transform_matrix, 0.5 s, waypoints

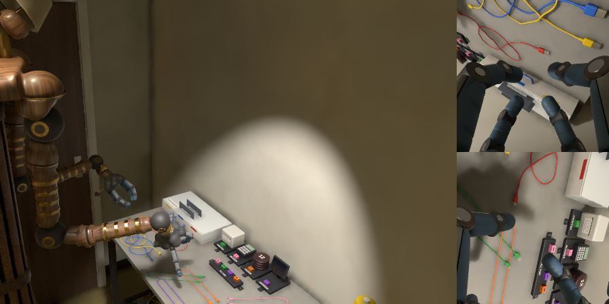R 573 -302 169, 48 36 -80, 82 -50 27, 58, tips 0 -45 177, 146 0 158, 0 32 164, -146 0 158. L 565 204 150, 44 -54 -72, -57 45 -69, 54, tips 0 41 179, 32 0 179, 0 -32 179, -32 0 179. Base. Camera -198 -1619 1277, 57 72 -38, 80 -60 6
right matrix: 0.302 0.822 0.483 0.573 0.785 -0.501 0.363 -0.302 0.541 0.270 -0.797 0.169; gripper: 0.058; thumb: 0.000 -0.045 0.177; index: 0.146 0.000 0.158; middle: 0.000 0.032 0.164; ring: -0.146 0.000 0.158
left matrix: -0.698 -0.566 0.440 0.565 -0.708 0.452 -0.542 0.204 0.108 -0.689 -0.717 0.150; gripper: 0.054; thumb: 0.000 0.041 0.179; index: 0.032 0.000 0.179; middle: 0.000 -0.032 0.179; ring: -0.032 0.000 0.179
base: 0.000 0.000 0.000

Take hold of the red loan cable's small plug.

right matrix: 0.234 0.853 0.466 0.576 0.887 -0.384 0.257 -0.283 0.398 0.353 -0.847 0.143; gripper: 0.030; thumb: 0.000 -0.026 0.163; index: 0.146 0.000 0.157; middle: 0.000 0.023 0.162; ring: -0.146 0.000 0.157
left matrix: -0.847 -0.305 0.435 0.590 -0.509 0.702 -0.498 0.164 -0.153 -0.643 -0.750 0.150; gripper: 0.022; thumb: 0.000 0.028 0.179; index: 0.028 0.000 0.179; middle: 0.000 -0.028 0.179; ring: -0.028 0.000 0.179
